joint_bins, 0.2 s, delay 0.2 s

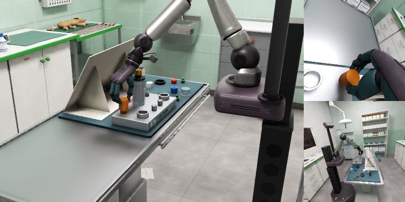R joints 12 35 43 107 0 16 -40, 487 254 113, -1 0 -100, 51 86 -1, 30, tips 14 24 124, 24 70 125, 6 70 124, -9 41 60, -21 40 55. Torso joints 741. Base. Camera -77 1448 635, 32 -87 -37, -94 -35 0

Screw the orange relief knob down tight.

78 121 78 132 113 121 184 42 128 126 128 128 130 128 127 130 129 128 128 128 128 129 127 128 128 128 128
